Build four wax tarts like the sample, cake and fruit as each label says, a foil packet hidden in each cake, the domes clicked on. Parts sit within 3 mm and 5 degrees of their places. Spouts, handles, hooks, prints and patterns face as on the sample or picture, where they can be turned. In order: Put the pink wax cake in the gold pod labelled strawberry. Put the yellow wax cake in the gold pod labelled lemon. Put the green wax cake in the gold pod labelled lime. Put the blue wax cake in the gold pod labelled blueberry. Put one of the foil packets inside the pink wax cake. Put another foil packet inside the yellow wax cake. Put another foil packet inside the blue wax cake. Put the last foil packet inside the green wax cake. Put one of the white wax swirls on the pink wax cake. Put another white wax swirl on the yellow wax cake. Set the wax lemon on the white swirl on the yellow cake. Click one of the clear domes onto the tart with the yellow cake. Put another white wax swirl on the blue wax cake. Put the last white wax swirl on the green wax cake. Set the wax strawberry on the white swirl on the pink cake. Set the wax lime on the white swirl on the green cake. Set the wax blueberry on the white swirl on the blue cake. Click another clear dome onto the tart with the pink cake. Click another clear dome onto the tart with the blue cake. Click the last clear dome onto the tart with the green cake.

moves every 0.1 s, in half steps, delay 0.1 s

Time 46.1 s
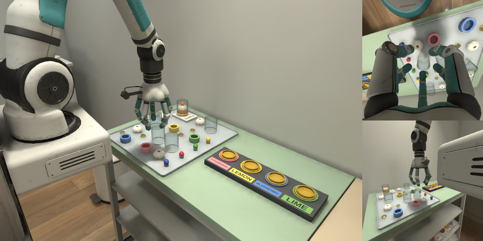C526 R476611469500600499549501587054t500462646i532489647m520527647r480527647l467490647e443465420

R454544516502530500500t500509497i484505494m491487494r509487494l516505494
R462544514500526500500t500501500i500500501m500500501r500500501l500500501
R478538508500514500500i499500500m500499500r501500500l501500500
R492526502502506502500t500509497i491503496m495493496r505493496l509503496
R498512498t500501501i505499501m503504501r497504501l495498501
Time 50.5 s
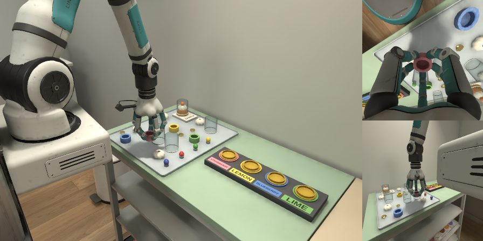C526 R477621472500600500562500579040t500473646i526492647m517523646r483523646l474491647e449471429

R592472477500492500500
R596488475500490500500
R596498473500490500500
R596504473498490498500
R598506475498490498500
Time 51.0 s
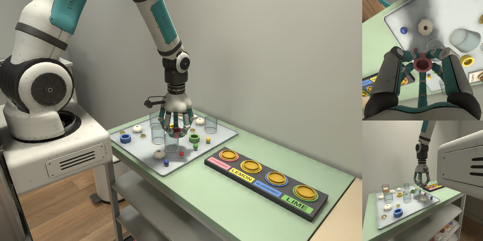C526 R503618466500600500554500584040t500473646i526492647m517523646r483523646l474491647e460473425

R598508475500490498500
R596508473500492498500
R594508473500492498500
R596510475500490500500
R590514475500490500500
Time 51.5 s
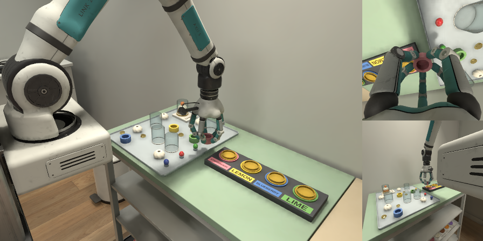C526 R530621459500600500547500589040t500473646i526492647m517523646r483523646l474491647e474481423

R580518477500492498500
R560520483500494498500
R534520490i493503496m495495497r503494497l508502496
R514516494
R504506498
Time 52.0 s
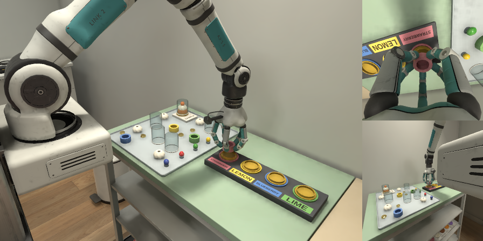C526 R544626456500600500542500591040t500473646i526492646m516523646r483523646l474491646e483488423

hold
hold
Ri494502498l508503497
hold
hold
R498498500
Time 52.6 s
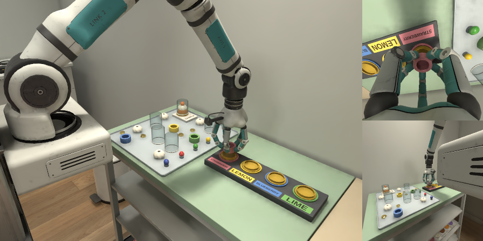C526 R544627456500600500543500590040t500473646i526492646m516523646r483523646l473491646e483489423

hold
R498498498
hold
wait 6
R500506498i493501498m497494498r505494498l507504497
R500512498
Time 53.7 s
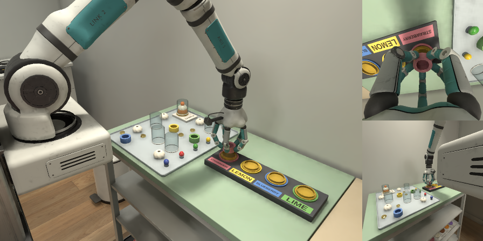C526 R544627456500600500543500590040t500473646i526492646m516523646r483523646l473491646e483489423

R500514498
R498514498
R498516498
R498514498i493502497m495494497r503494497
R498508498
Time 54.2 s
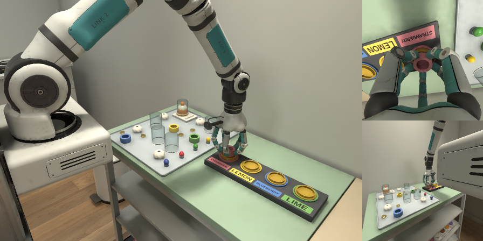C526 R544632456500600500543500590040t500473646i526491647m517523646r484524646l473492646e485492424

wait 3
Rt500502500i497501499m498497499r502497499l504501499
R500498498t500499500i499500500m500499500r501500500l501500500
Ri501500500m500501500r500501500l499500500
Ri501500500m501501500r499501500
Rt500499500l499500500
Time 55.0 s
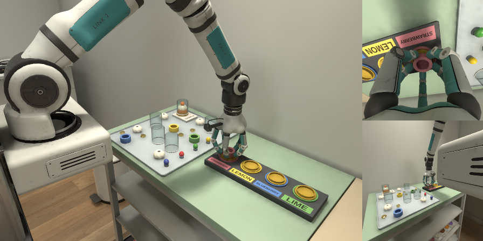C526 R544632456500600500543500590042t500472647i527491647m517524647r483525646l472491647e485492424

Ri501500500m501501500r499501500l499500500
Rt500495500i505498500m503504500r497504500l495499500
Rt500494500i506498500r497504500l495498500
hold
Rr499501500
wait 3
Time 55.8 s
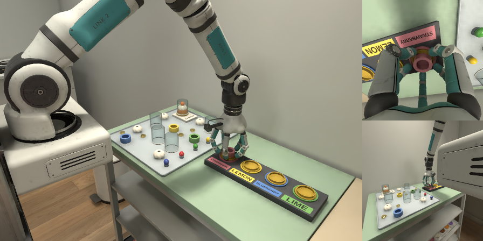C526 R544632456500600500543500590053t500465647i533489647m521528647r480529646l467489647e485492424

hold
R498488498
R496472500
R486462514502498500500
R468464534500494500500
R451474554500490500500
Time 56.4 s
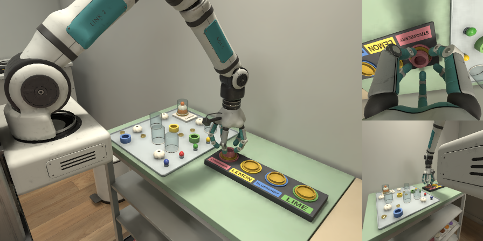C526 R540626459500600500541500591053t500465647i533489647m521528647r480529646l467489647e481488424

R439488569500488500500
R435496575500488500500
R431500575500488500500
R431498575502488500500
R433498575502488502500
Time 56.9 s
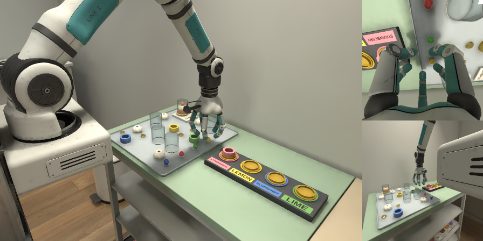C526 R523625480501600500530500595053t500465647i533489647m521528647r480529646l467489647e472486434

R433498575500488502500
R433500573500488500500
R433502573502486500500
R433502575502486500500
R437504571502488502500
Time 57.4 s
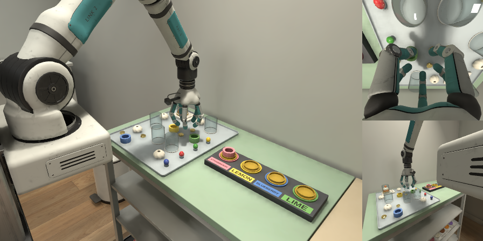C526 R505625501501600500518500598053t500465647i533489647m521528647r480529646l467489647e463488445

R443508563500490502500
R458514546500492500500
R474516528
R488514510502498500500
hold
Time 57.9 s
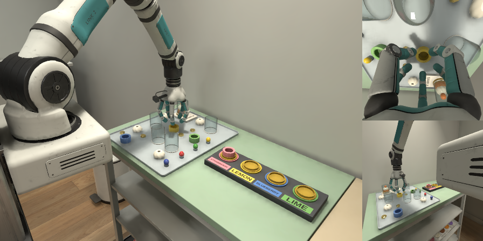C526 R495629513501600500512500599053t500465647i533489647m521528647r480529646l467489647e459493452

R500500498
hold
hold
R500516496
R500534496
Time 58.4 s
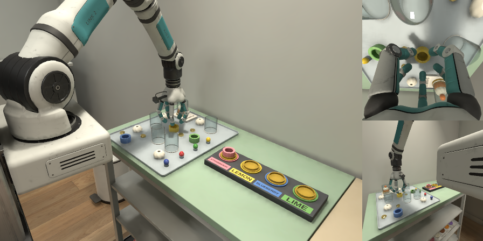C526 R495631513500600500512500599053t500465647i533489647m521528647r480529646l467489647e460494452

R500540496
R500532498
R500518498
hold
hold
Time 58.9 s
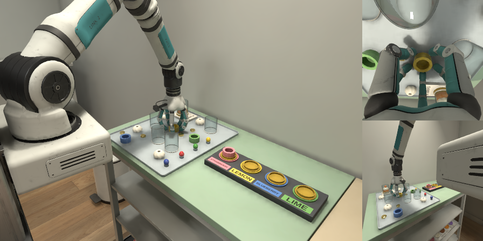C526 R495638513500600500512500599053t500465647i533489647m521528647r480529646l467489647e461498455

hold
Rt500502500i498501500m499499500r501499500l502501500
Rt500505500i495502500m497496500r502496500l505502500
Ri495502500
Rt500505500i495502500m497496500r502496500l505502500
Rt500505500i494502500m497496500r503496500l505502500
Rt500505500i494502500m497496500l505501500
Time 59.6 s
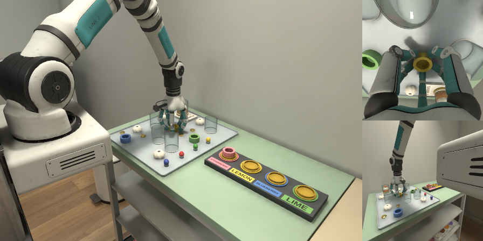C526 R495638513500600500512500599043t500472647i527491647m517524647r482524646l472491647e461498455

Rt500501500i494502500m499500500r503496500l501500500
Rt500502499i496501498m498497498r502497499l504501498
Rt500506497i491503495m495493496r505494496l509503496
Rm495492496
R500494498
R504482494
R510470484500502500500
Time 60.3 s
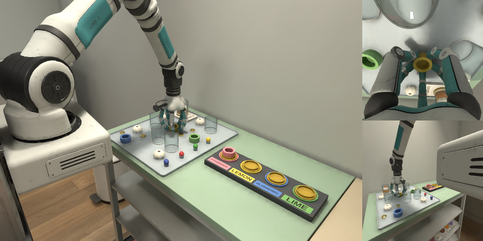C526 R495637513500600500512500599040t500473646i526492647m516523646r483523646l473492647e461497454

R528466464500506502500
R547466444500510502500
R559470431500512500500
R563476425500514500500
R565480423500514500500
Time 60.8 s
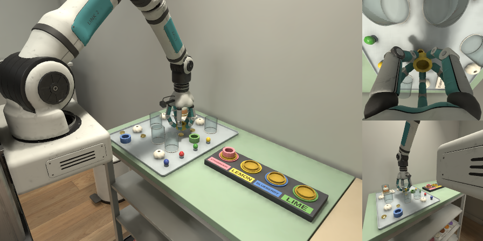C526 R506629500500600500520500598040t500473646i526492647m516523646r483523646l473492647e466490444

R567482423500514500500
R567482423500514500500
R567484423498514500500
R567484423498514498500
R567484423500514498500
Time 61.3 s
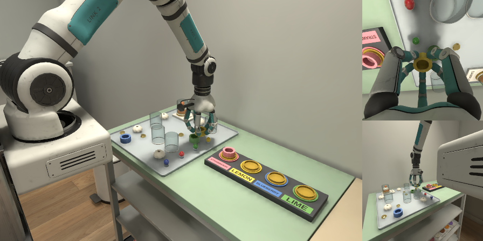C526 R524625479499600500533500594040t500473646i526492647m516523646r483523646l473492647e474487433

R567486423500514500500
R567488423500514500500
R567490423500514500500
R565492423498514498500
R567496423498514498500
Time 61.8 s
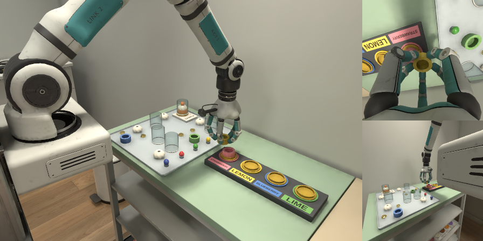C526 R543622459499600501545500589040t500473646i526492647m516523646r483523646l473492647e482487422

R565498423500514500500
R559506431500512500500
R551514440500510498500
R532520462
R514522482498504500500
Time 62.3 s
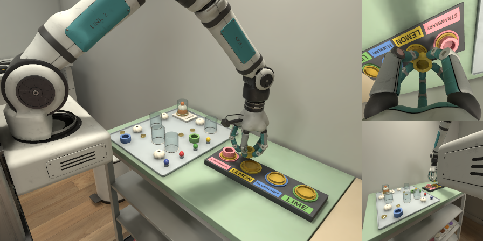C526 R559624440500600501555499584040t500473646i526492647m516523646r483523646l473492647e490492414

R502512494498502500500
R500502498
hold
hold
R498504500
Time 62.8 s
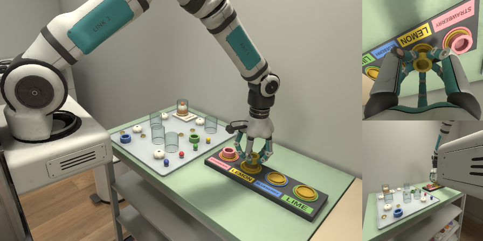C526 R560627439500600500556500583040t500473646i526492647m516523646r483523646l473492647e491494414

R496512500
R496516498
R498516498
R498516498m496493498r504494498
R498514498
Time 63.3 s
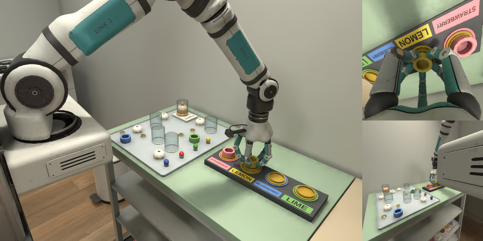C526 R560631439500600500556500583040t500473646i526492647m516523646r483523646l473492647e492495415

hold
R500500500
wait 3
R498500498t500504498i494502497m497495497r503496498l507502497
Rt500501499i498501499m499498499r501498499l502501499
Rt500499500i501500500m500501500r500501500l499500500
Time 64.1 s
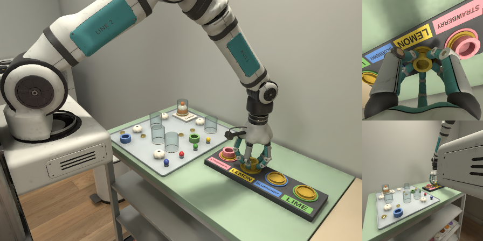C526 R560632439500600500556500583041t500472646i527492647m517523647r483523646l473492647e493497415

hold
Rt500499500i501500500m501501500r499501500l499500500
Rt500499500r499501500l499500500
Rt500497500i503499500m502502500r498503500l497499500
Rt500494500i506498500m504505500r497505500l494498500
Rm503504500r497504500l495498500
Rr499502500
hold
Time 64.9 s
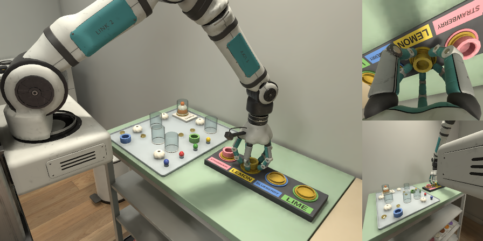C526 R560632439500600500556500583054t500465646i533490647m521528647r479529647l467490647e493497415

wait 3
R498494500
R498478500
R492462506
R474462528
R453470552
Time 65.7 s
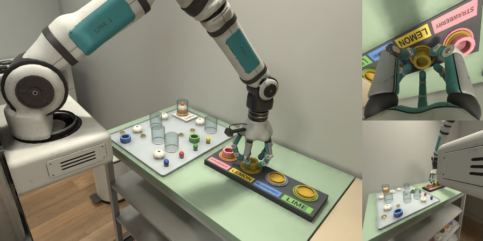C526 R559627441500600500556500583054t500465646i533490647m521529647r479528647l466489647e489492416

R439484567
R433494577
R429498579
R429498579502500500500
R429498579
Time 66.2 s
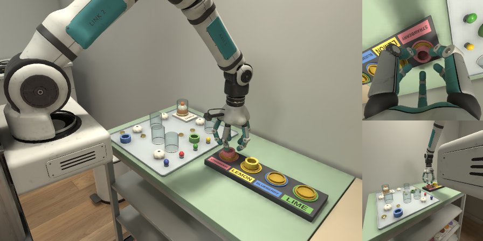C526 R544625458500600500556500583054t500465646i533490647m521529647r479528647l466489647e482488424

R429498579
R429500579
R431504577
R437508571
R445510561
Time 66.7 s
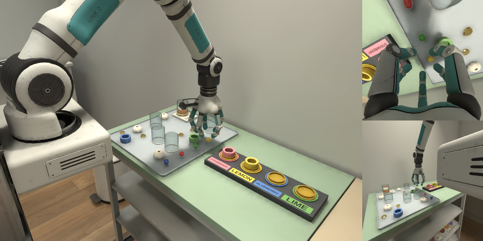C526 R522625483500600500556500583054t500465646i533490647m521529647r479528647l466489647e471488437

R462516542
R480518520
R492512504
hold
hold
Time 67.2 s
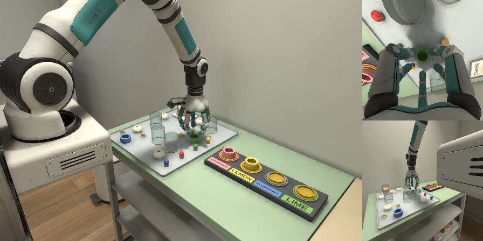C526 R515629491500600500556500583054t500465646i533490647m521529647r479528647l466489647e470490441

R500498498
R500502498
R500516498
R500532498
R500538498
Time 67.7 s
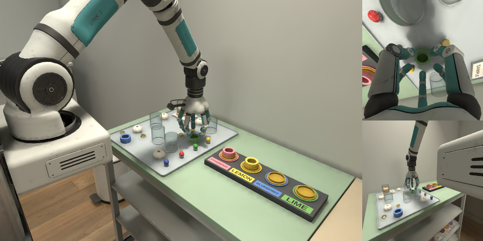C526 R515632491500600500556500583054t500465646i533490647m521529647r479528647l466489647e470491442

R500532498
R500518496
hold
hold
hold
Rt500501500i497500500m499498500r501499500l503501500
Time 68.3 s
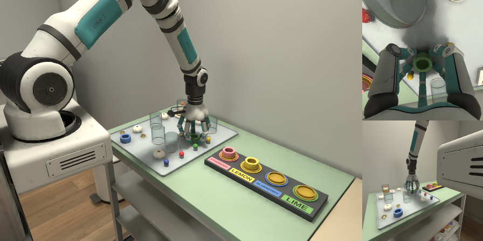C526 R515638491500600500556500583054t500465646i533490647m521529647r479528647l466489647e473495444

Rt500505500i494501500m497495500r503496500l506502500
hold
Rt500505500i494502500m497495500r503496500l506502500
Rt500505500i494502500m496495500r503496500l506502500
Rt500505500i494502500r503496500l506502500
Rt500505500i499501499m499499499r501498500l501500499
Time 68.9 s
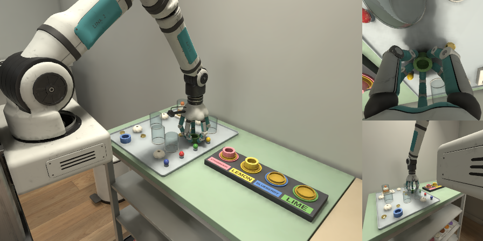C526 R515638491500600500556500583042t500471646i527491647m518523647r483524647l473491647e473495444

Rt500502499i494502497m496495497r503496498l506502497
R500500498t500505497i490503495m494492495r505493496l511503495
Rt500504497
R500496498i491503496l510503496
R500478496m495493497l509503496
R506460490
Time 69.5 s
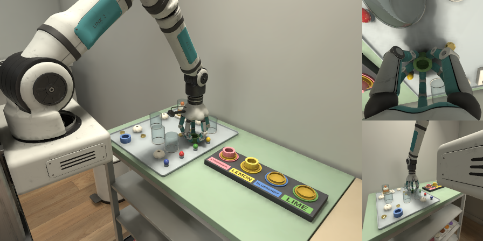C526 R515638491500600500556500583039t500473646i526491647m517522646r483523646l474492647e473495444

R524448472
R542446450
R557454435
R565466425
R569476421
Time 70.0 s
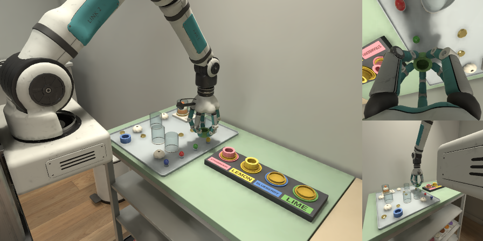C526 R526625480500600501556499583039t500473646i526491647m517522647r483523646l474492647e473488435

R571482421
R571488419
R571492419
R571494419
R571496419
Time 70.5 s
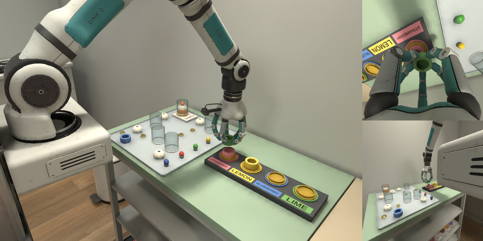C526 R545622458500600501556499583039t500473646i526491647m517522647r483523646l474492647e481487423

R571498419
R571498419
R571498419
R571500421
R571500421
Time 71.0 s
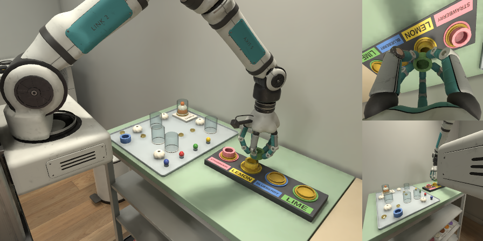C526 R567622434500600501556500583039t500473646i526491647m517522647r484523646l474492647e492494411

R569502421
R569504419
R569506421
R565508427
R555510437
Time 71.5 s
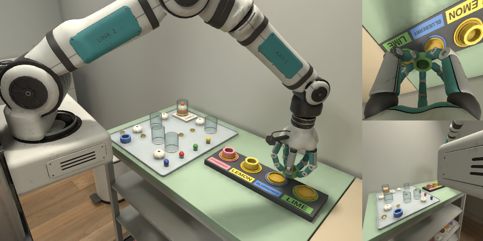C526 R585623414499600501556500583039t500473646i526491647m517522647r484523646l474492647e500502403

R536514456
R518518476
R506512492
hold
hold
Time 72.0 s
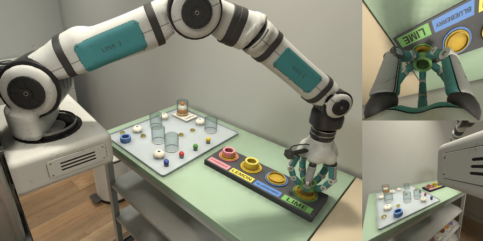C526 R592627406500600501556500583039t500473646i526491647m517522647r484523646l474492647e505512398

hold
hold
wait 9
R498504502
R498510502
R498514500
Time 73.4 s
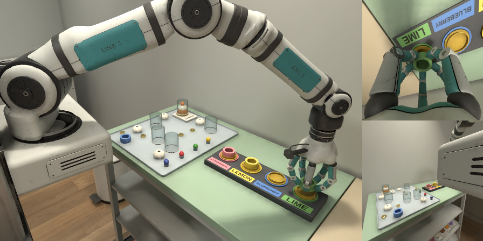C526 R592628406500600501556500583039t500473646i526491647m517522647r484523646l474492647e505512398

R498514500
R498514500t500505498i491502497m495494498l510502496
R498512500
R498506500
hold
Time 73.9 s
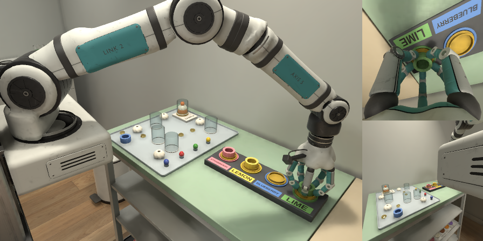C526 R592632406500600501556500583039t500473646i526491647m517522647r484523646l474491647e506515398

hold
Rt500504498i493502497m496495497r503495497l507502497
Rt500501499i498501499m499498499r501498499l502501499
Rt500499500i501500500m500501500r500501500l499500500
Rr500501500
Rt500499500i501500500m501501500r500501500
Rt500499500m501501500r499501500l499500500
Rt500497500i503499500m502503500r498502500l497499500
Rt500494500i507498500m504505500r497504500l493497500
Rt500495500i506498499m503504499l495498499
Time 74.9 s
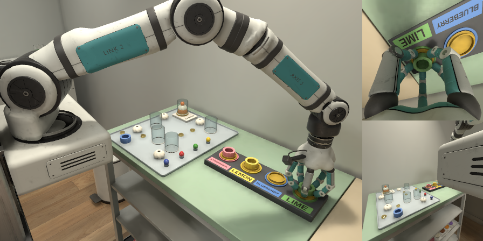C526 R592632406500600501556500583047t500468646i529490647m519526647r481526646l470490647e506515398

hold
hold
Rm500501500
R498494500
R496480502i500501500
R488464506
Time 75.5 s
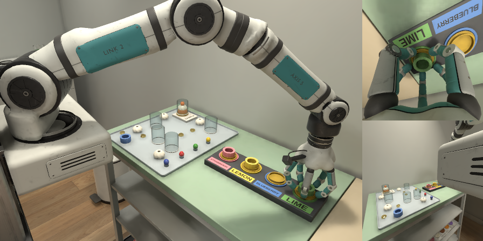C526 R592632407500600501556500583054t500465646i534489646m521528646r480528647l466489646e506513398

R464456520498496500500
R438458533498494500500
R420468545500494500500
R411480551500494500500
R409490553500492500500
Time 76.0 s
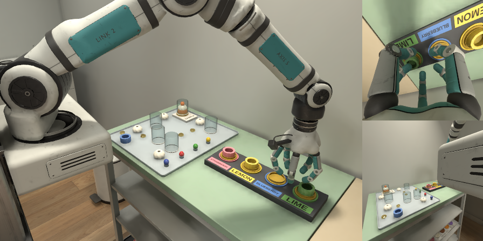C526 R578622415500600500552500585054t500465646i534489646m521528646r480528647l466489646e496496403

R409494551500492500500
R407496551500492502500
R407498551500494502500
R407500551502494502500
R409498551502492500500
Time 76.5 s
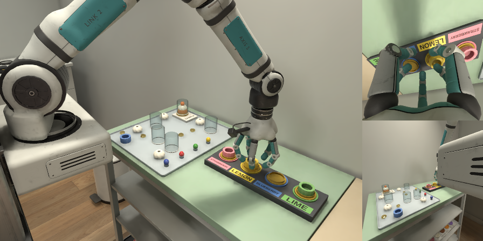C526 R553621429500600499547500589054t500465646i534489646m521528646r480528647l466489646e484484410

R409498551500492500500
R407498551500492502500
R409498551500492502500
R409498551500492500500
R409498551502494500500
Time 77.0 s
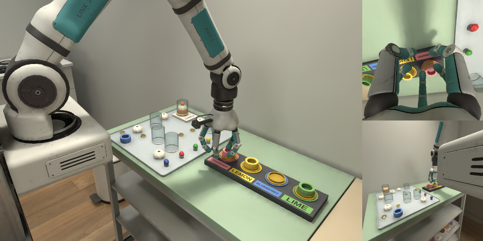C526 R528621444501600499540500592054t500465646i534489646m521528646r480528647l466489646e472477417

R409498551502494502500
R409498551500492502500
R409500551500492502500
R410498549502492502500
R410498549502492500500
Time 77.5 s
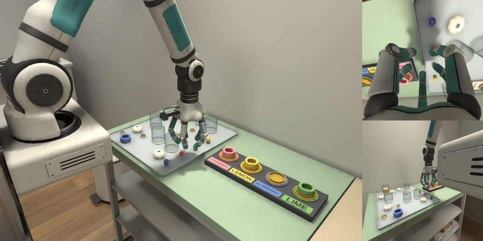C526 R503622459500600499533500594054t500465646i534489646m521528646r480528647l466489646e460473423

R409498551500492500500
R409498551500492502500
R410500549502494502500
R412498549502494502500
R410498549502492502500
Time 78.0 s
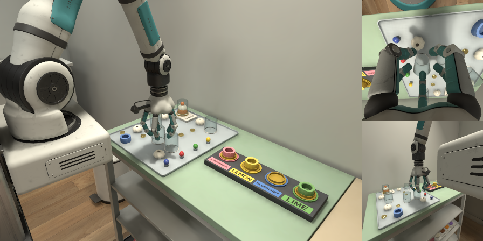C526 R478622473501600500527500596054t500465646i534489646m521528646r480528647l466489646e448471430

R409500551502492502500
R409504551500492500500
R412508549500492500500
R420516543502494502500
R434522537502496502500
